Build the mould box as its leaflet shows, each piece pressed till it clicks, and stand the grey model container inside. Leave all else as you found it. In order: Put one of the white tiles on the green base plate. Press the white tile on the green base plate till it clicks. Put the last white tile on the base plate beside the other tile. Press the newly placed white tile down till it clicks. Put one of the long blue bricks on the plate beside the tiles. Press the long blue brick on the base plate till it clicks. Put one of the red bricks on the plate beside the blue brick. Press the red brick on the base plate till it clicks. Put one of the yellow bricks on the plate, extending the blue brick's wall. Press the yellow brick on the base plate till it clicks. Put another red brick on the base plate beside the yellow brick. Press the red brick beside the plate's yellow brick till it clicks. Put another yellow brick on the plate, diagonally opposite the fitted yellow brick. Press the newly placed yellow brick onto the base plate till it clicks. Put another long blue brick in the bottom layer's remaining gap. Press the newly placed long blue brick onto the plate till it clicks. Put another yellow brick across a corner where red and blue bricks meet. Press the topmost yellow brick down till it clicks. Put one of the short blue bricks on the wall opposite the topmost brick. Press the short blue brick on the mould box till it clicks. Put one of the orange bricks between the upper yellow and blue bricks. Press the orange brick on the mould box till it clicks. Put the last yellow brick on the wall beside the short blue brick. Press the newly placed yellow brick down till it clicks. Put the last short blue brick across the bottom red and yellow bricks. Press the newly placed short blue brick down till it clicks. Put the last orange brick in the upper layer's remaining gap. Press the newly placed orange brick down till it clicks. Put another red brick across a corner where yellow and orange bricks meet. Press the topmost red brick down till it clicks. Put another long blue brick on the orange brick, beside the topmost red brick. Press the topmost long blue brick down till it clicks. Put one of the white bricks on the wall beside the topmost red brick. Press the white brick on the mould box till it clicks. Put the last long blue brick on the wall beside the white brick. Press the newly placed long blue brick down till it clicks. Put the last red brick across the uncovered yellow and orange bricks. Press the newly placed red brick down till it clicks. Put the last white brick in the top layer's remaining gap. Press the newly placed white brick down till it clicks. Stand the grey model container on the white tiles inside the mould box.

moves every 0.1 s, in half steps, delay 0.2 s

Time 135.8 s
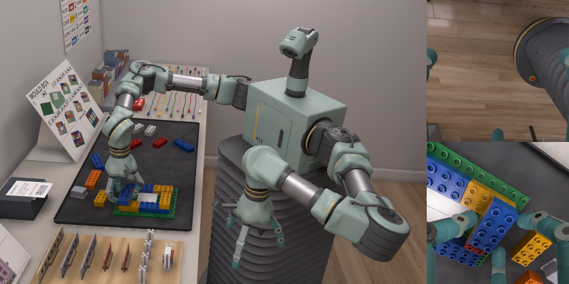C529 R441698515502600500400502501052t500465647i529517646m471517646e448623583 L535678445500600500445500583142t500582647i571459647m429459647e593632408

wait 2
R502484501
R502472501t500505500i497498501m504497500
R504464502499500497500t500513500i491494501m510494500
R508468502i490494500m510494500
R512478502500500496500t500504499i495497499m505497499
R521488502499500493500t500503500i497498500m503498500
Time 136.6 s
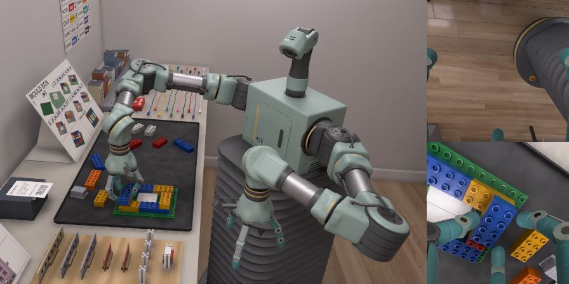C529 R442694515502600500400502501040t500473647i525514647m476514647e448621584 L535678445500600500445500583142t500582647i571459647m429459647e593632408

R524496501500500491500t500504499i496498499m504498499
R522502500500500491500t500508498i492495497m508496497
R515510501t500502499i498499499m502499499
R511520501t500498501i501501501m498501501
R504528502
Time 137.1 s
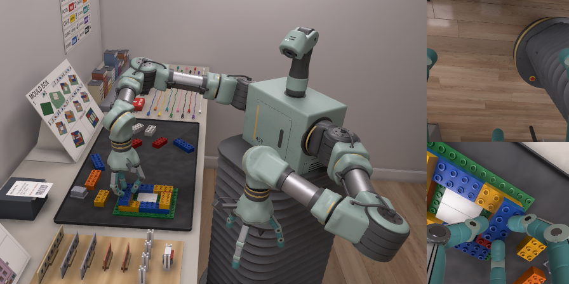C529 R445693514507600500400507501021t500481645i516509645m484509645e448621584 L535678445500600500445500583142t500582647i571459647m429459647e593632408

R502534501
R501540503t500499500i503501501
R501548503i504502502
hold
R502540505i506503504m497504504
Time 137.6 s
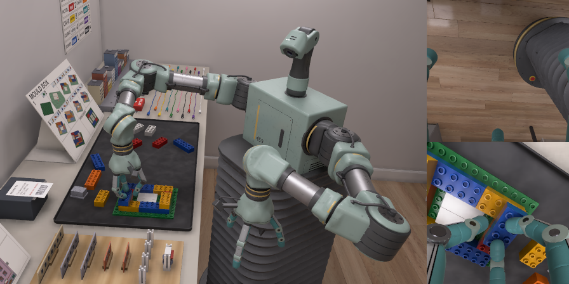C529 R446696514507600499400507501024t500478647i516509644m483509644e448623583 L535678445500600500445500583142t500582647i571459647m429459647e593632408

Ri507505505
Rm497506505
Ri508506506m497507506
Ri509507506
R506518506i510508506m496508507
R509480505i511509506m496509507
R498446512i511509506m495509506
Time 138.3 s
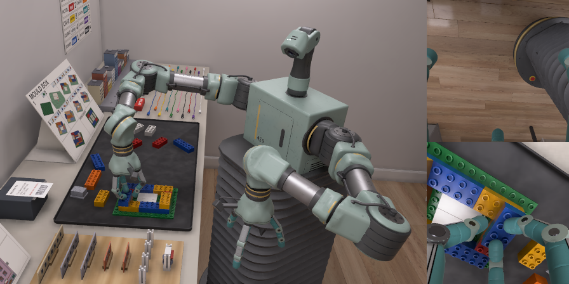C529 R445696514506600499400506501023t500478647i516508644m482508644e448623583 L535678445500600500445500583142t500582647i571459647m429459647e593632408

R477418526i511507505m493508505
R446414551499502502500t500492500i513507501m490506500
R417440576500502504500t500484500i510505497m488504497
R391470594499502506500t500486500i506502496m490502496
R377490605501502507500i502500497
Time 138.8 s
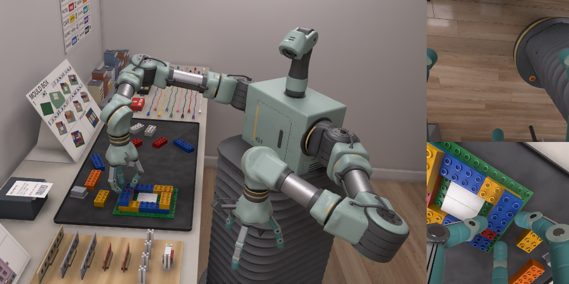C529 R441685518507600500400507501044t500474647i529518650m475518650e449615589 L534678445500600500445500583142t500582647i571459647m429459647e593632408

R372502605500502509500
R375514604500502509500m499500500
R393534591501500507500
R421560572502500505500
R452570545
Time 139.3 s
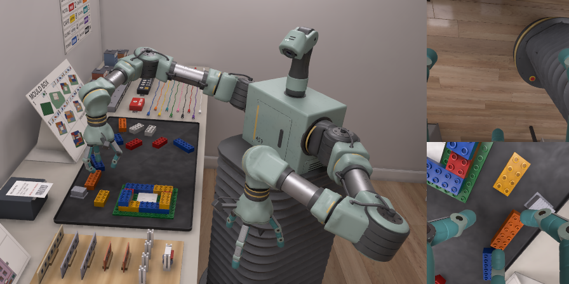C529 R416684539502600499400502503059t500463647i533519646m467519647e449617601 L534678445500600500445500583142t500582647i571459647m429459647e593632408

R476564524
R491544509
hold
R502508501499500502500
hold
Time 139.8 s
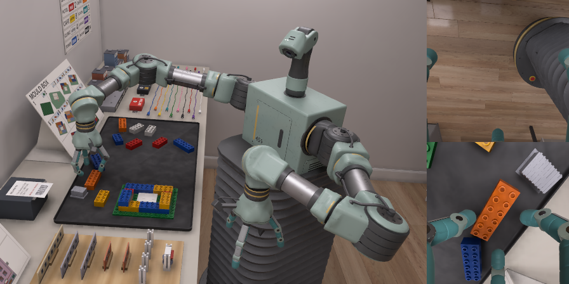C529 R407696546501600500400501503059t500463647i533519646m467519647e448624602 L534678445500600500445500583142t500582647i571459647m429459647e593632408

hold
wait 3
R504496500
hold
R503496499
hold
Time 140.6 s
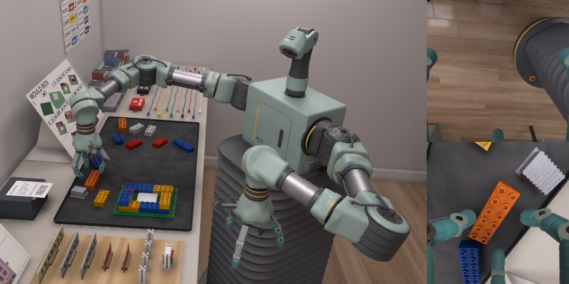C529 R407697546500600500400500503059t500463647i533519646m467519647e448624602 L535678445500600500445500583142t500582647i571459647m429459647e593632408

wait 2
R504504502
R504512502
R504524502
R502532501
R502532501
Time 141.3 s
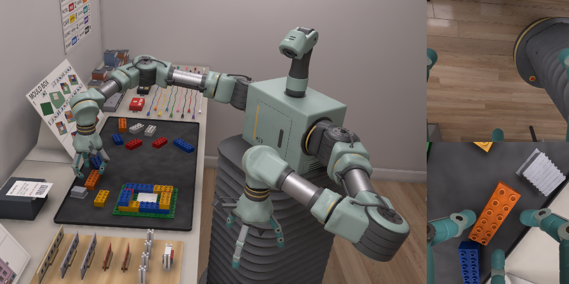C529 R407698546500600500400500503059t500463647i533519646m467519647e448625602 L535678445500600500445500583142t500582647i571459647m429459647e593632408

R502528501
hold
hold
hold
Rt500504500i497498500m504497500
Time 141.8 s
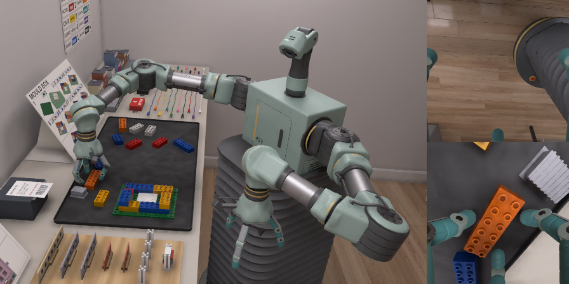C529 R407704546500600500400500503059t500463647i533519646m467519647e448628601 L534678445500600500445500583142t500582647i571459647m429459647e593632408

Rt500512500i490494500m511494500
Rt500512500i490494500m511494500
Rt500512500i490494500m511494500
Rt500502499i499499499m502498499
Rt500505497i496496497m504496497
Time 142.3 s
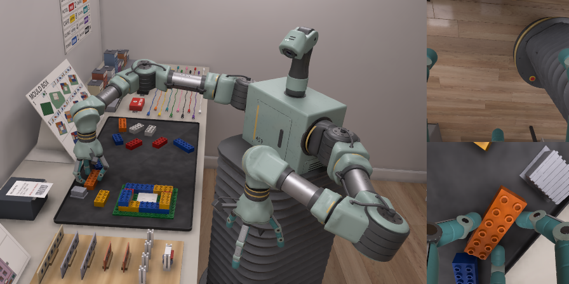C529 R407704546500600500400500503042t500471647i526515647m475515647e448628602 L535678445500600500445500583142t500582647i571459647m429459647e593632408

R501500503t500508496i493493496m507493495
hold
Rt500510497m506493497
Rm504493498
Ri496494498
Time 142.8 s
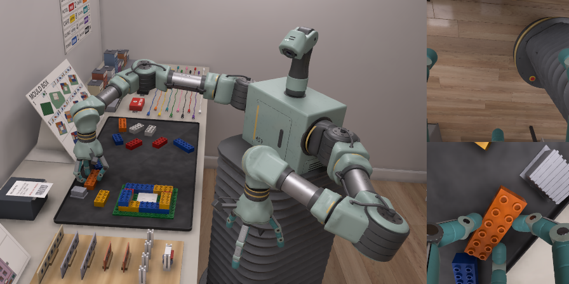C529 R407705546500600500400500503038t500471647i522514645m479514645e448628602 L534678445500600500445500583142t500582647i571459647m429459647e593632408

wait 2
R504466500i497493498m503492498
R512434495500506500500
R534406479500522500500
R561402462500542500500i494495498m507495497
R589424443501568498500
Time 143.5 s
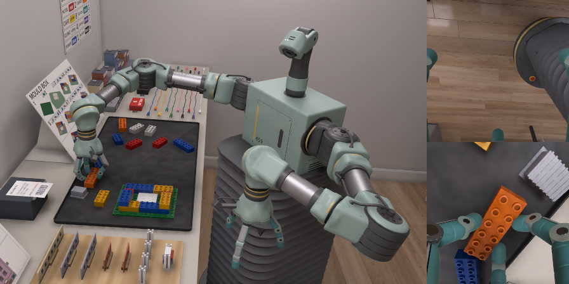C529 R408699546500600500400500504038t500471647i522514645m478514645e448624602 L534678445500600500445500583142t500582647i571459647m429459647e593632408

R605454433501588498500
R614478429499600497500
R612492430498604499500t500509497i495493498m502494499
R611496432498606499500
R611496432498606499500
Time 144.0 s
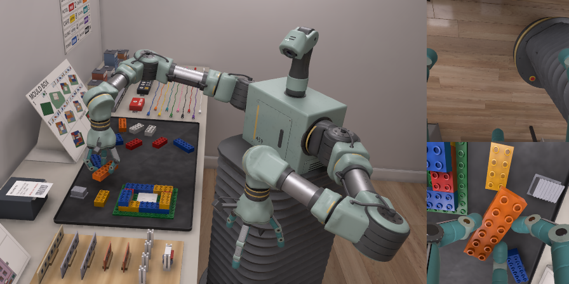C529 R426687533500600500416501554034t500471647i520514645m482514644e449619599 L535678445500600500445500583142t500582647i571459647m429459647e593632408

R613498431498606499500i498494498m502493499
R613498431496602498500
R606498436496590498500
R591500444498572499500
R566508460498550499500
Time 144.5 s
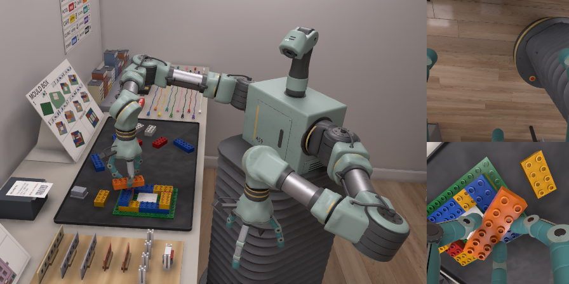C529 R449687519500600498473502596034t500471647i519514645m482513645e448622589 L535678445500600500445500583142t500582647i571459647m429459647e593632408

R542518477498530499500i499493498m501493498
R521520491
R508516497
R502510501
hold
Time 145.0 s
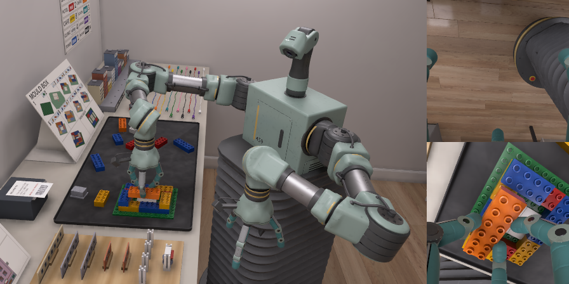C529 R459690512500600497501503600034t500470647i520513645m482513645e448625583 L535678445500600500445500583142t500582647i571459647m429459647e593632408

hold
Ri500493499m500494499
hold
hold
hold
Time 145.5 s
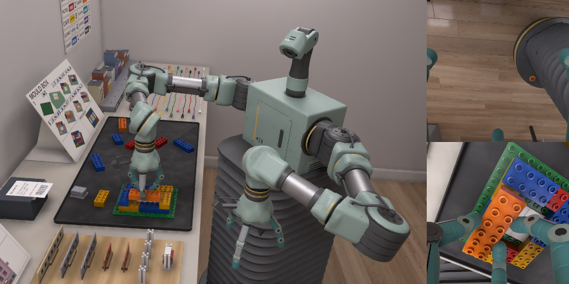C529 R459691512500600497501503600035t500470647i520513645m482513645e447625583 L535678445500600500445500583142t500582647i571459647m429459647e593632408

Rm499493499
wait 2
R500500504501500494500
R500504504501500489500
R498508504499500488500
R498510504
R496508503
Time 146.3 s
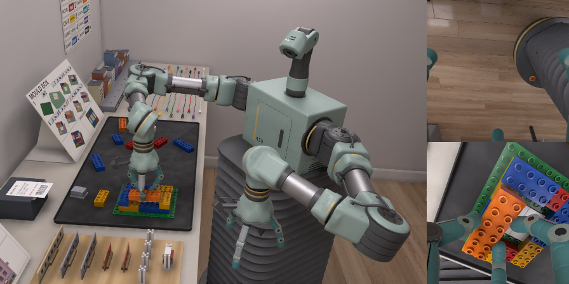C529 R459692512504600498501502600035t500470647i520513645m481513645e447627583 L535678445500600500445500583142t500582647i571459647m429459647e593632408

hold
R501504503500500504500
R504506502500500509500
R505512503502500510500
R504516500500500509500
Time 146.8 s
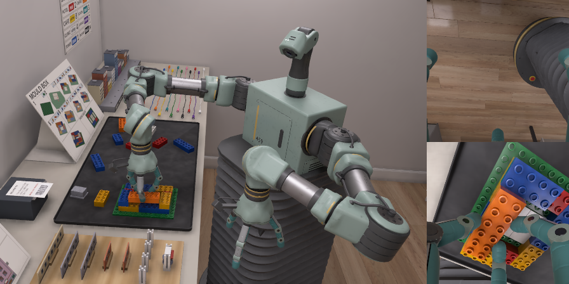C529 R459694513504600497501503600035t500470647i520513645m481513645e447628584 L535678445500600500445500583142t500582647i571459647m429459647e593632408

R504518502
R502516501
R501512503
R501508503t500508497i499496499m500496499
Rt500503499i500498500m500498500
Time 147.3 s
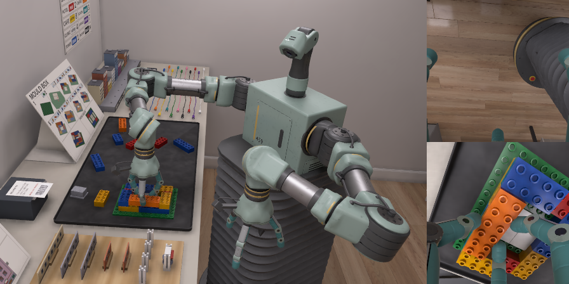C529 R459697512500600497501503600035t500470647i520513645m482513645e447629583 L535678445500600500445500583142t500582647i571459647m429459647e593632408

Rt500499500i501501500m499500500
Rt500498500i502501500m497501500
Rt500497500i503502500m496501500
Rt500496500i504502500m495502500
Rt500496500i507502501m491503501
Rt500499500m492503502
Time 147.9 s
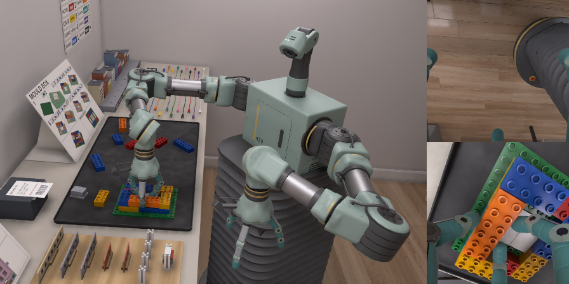C529 R459698512500600497501503600040t500467647i522515645m479514645e447630583 L535678445500600500445500583142t500582647i571459647m429459647e593632408

Ri505501502
Ri503501501m497501501
hold
hold
R502484501
R502470501t500505500i496498500m503498500
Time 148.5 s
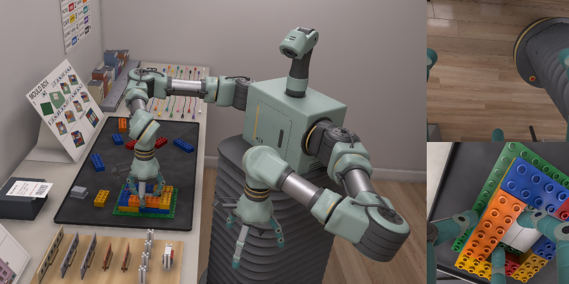C529 R459698512500600497501503600052t500465647i529517647m471517646e447630583 L535678445500600500445500583142t500582647i571459647m429459647e593632408

R503464499t500513500i490494500m510494500
R502466496t500503500i498499500m502499500
R501476489496500500500t500505498i493496498m507496498
R500486482493500501500t500504500i496497500m504497500
R502496479491500500500t500505500i496498500m503498500
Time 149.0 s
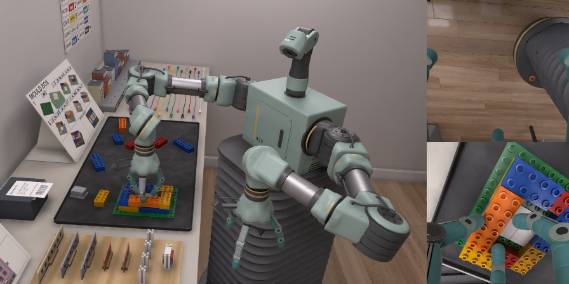C529 R459693512500600497501503600039t500473647i524514647m476514647e447626583 L535678445500600500445500583142t500582647i571459647m429459647e593632408

R501504480t500504501i498498501m502498501
R502512488496500500500t500502499i497498499m503498499
R501520494t500506498i492496497m508495497
R502528501t500501500i499500500m501500500
R501536503t500499501m499501501
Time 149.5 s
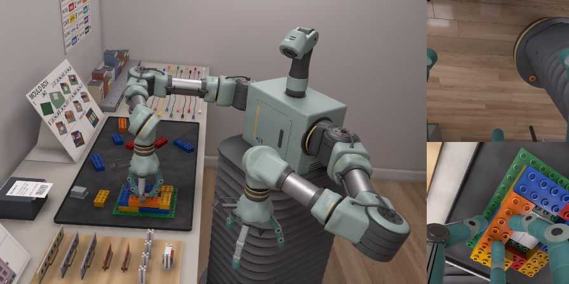C529 R459693508500600493501507600027t500478646i519511646m481511646e447628581 L535678445500600500445500583142t500582647i571459647m429459647e593632408

R503540504i504502502
R502548505i505503503m495503503
R500546504i505504504
Ri506505505m493505505
Ri506506506m493506506
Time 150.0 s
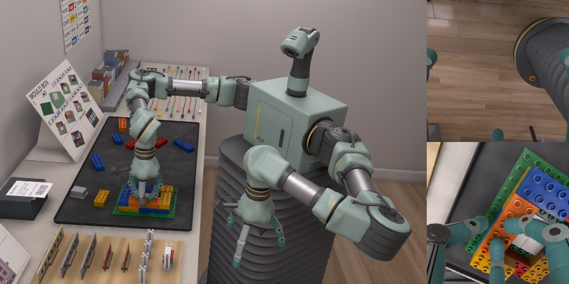C529 R459696508499600492501508600021t500478647i516507643m485507642e447630581 L535678445500600500445500583142t500582647i571459647m429459647e593632408

Ri507507507m493507507
Ri508507507m492508507
R502542505i509508508m491508508
R502544505i511509508m490509508
R502546505i512509508m488509508
R502548505i513509508m487509508
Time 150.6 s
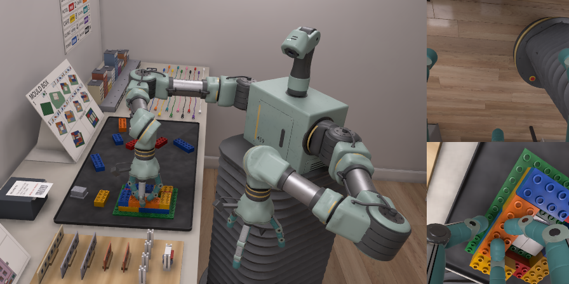C529 R459696507499600492501508600021t500478647i515509644m485509644e447630581 L535678445500600500445500583142t500582647i571459647m429459647e593632408

Ri514509508m486509508
R501548507499500497500i515509509m485509509
Ri516509509m484509509
Ri517509508m482509509
Ri518509508m481510508
R501546507i519509508m480510508
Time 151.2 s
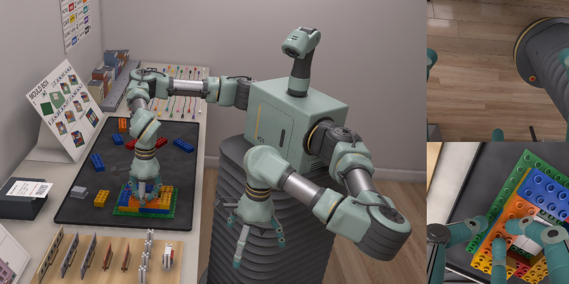C529 R459696507499600492501508600022t500478647i515510645m486510645e447630581 L535678445500600500445500583142t500582647i571459647m429459647e592632408

R500510504i520510508m479510508
R498468504501504498500i521510507m478510508
R485432508501520498500i523510507m477510507
R469410515500540500500t500499500i521508503m479508503
R450422526500570500500t500490500i512505498m486506498
R437452530503592499500t500484500i502501495m498502495
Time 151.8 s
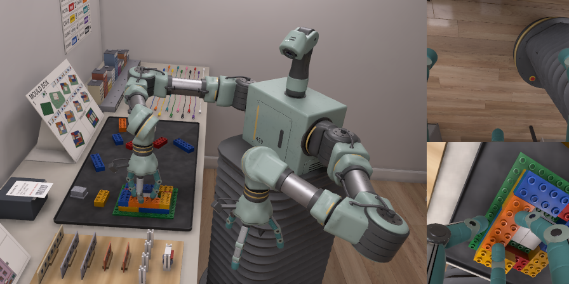C529 R457688508499600493510507599050t500478647i534519653m466519653e448625582 L534678445500600500445500583142t500582647i571459647m429459647e593632408

R427480531504608497500i497499495m504499495
R423494530505614496500i496499496m506498496
R425498531505616496500
R427502531505616496500
R427508531504616497500
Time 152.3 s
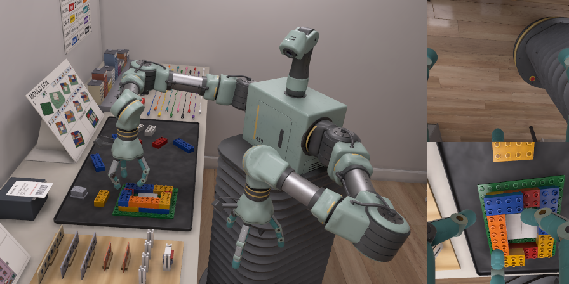C529 R443682513498600497573504568059t500462647i533519647m467519647e448623586 L535678445500600500445500583142t500582647i571459647m429459647e593632408

R425520531502612496500
R431546527502594496500
R442570524501572498500
R464574517501544498500
R481560510
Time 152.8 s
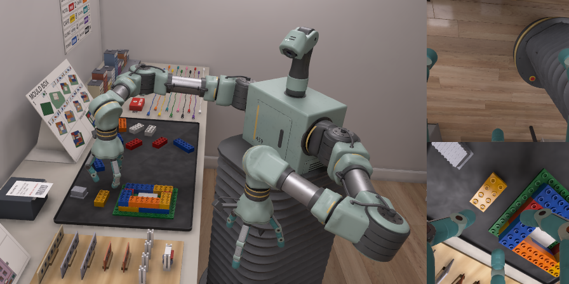C529 R428689519500600500600500503059t500462647i533519646m468519647e447629587 L535678445500600500445500583142t500582647i571459647m429459647e593632408

R494534506
R501516503
R501504503499502502500
hold
hold
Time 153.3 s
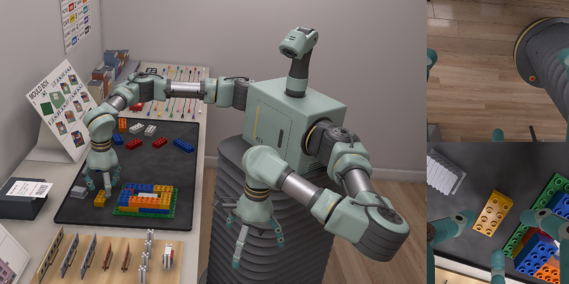C529 R426697520500600500600500493059t500462647i533519646m468519647e447635587 L535678445500600500445500583142t500582647i571459647m429459647e593632408

R502498501
R502502501
R502508501
R502518501
R501528503
R501532503
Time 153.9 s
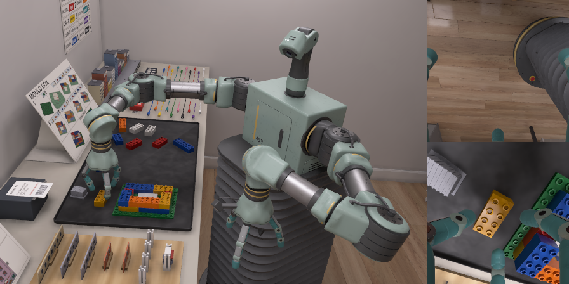C529 R425698520500600500600500492059t500462647i533519646m468519647e447635588 L535678445500600500445500583142t500582647i571459647m429459647e593632408

R501530503
R502522501
hold
R502504501
hold
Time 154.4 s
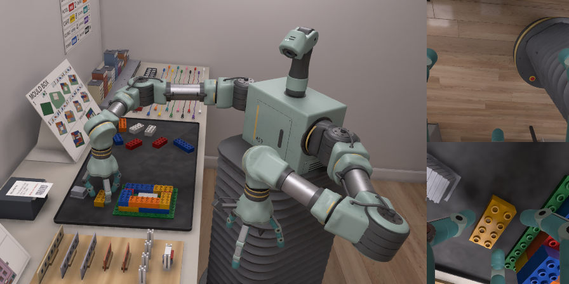C529 R425704520500600500600500492059t500462647i533519646m468519647e447639587 L535678445500600500445500583142t500582647i571459647m429459647e593632408

Rt500509500i493496500m507496500
Rt500513500i490494500m510494500
Rt500513500i490494500m511494500
Rt500506500i490494500m510494500
Rt500504498i498498499m502498498
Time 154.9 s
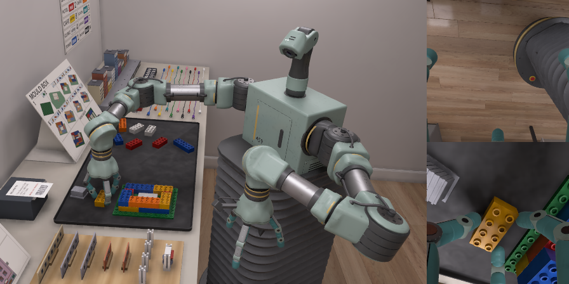C529 R425704520500600500600500492043t500471648i526515647m475515647e447639587 L535678445500600500445500583142t500582647i571459647m429459647e593632408

Rt500507497i496496497m505495497
Rt500510496i494494496m506494496
Ri494494497
Rt500511496i494493497m507493497
Rm506492497
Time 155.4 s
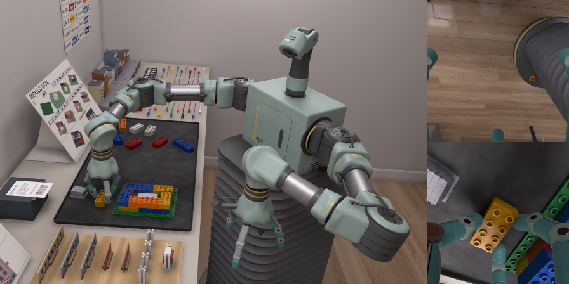C529 R425704520500600500600500492039t500472647i523515646m478515646e447639587 L535678445500600500445500583142t500582647i571459647m429459647e593632408

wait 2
R504462505500498500500
R512426507
R542400522499496502500i495492498m505492497
R577404538501494503500
R599432552500492504500
R601464553500490504500
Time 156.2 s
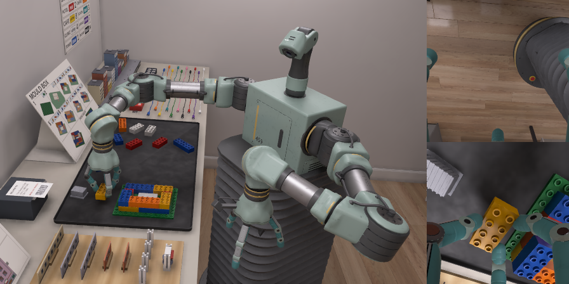C529 R429694522499600500600501494039t500472647i523515646m478514646e447632592 L534678445500600500445500583142t500582647i571459647m429459647e593632408

R580496542501492503500
R551514527
R527522514i496492498m504492498
R512518507
R505512503
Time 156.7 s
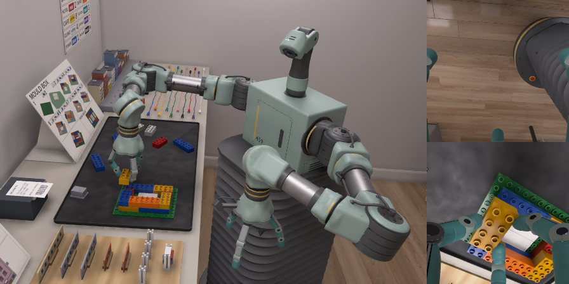C529 R445689530496600500600504499039t500472647i523514646m478514646e447631601 L535678445500600500445500583142t500582647i571459647m429459647e593632408

Ri492495497m508494497
hold
hold
Rt500510497i496494498m507492497
Ri499494499m506491497
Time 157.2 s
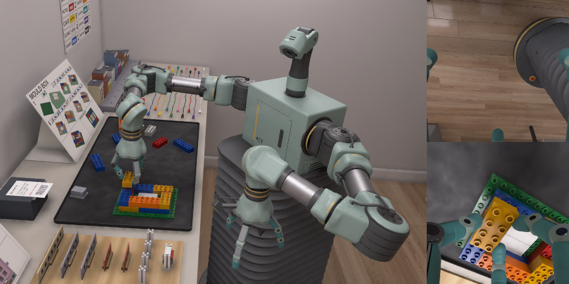C529 R445691530497600500600503499036t500472647i519514645m479515646e447632601 L535678445500600500445500583142t500582647i571459647m429459647e593632408

R502498501500502500500i500494499m503492498
R504500502500506500500
R504506502500508500500
R504516502i500494499m501492498
R502522501
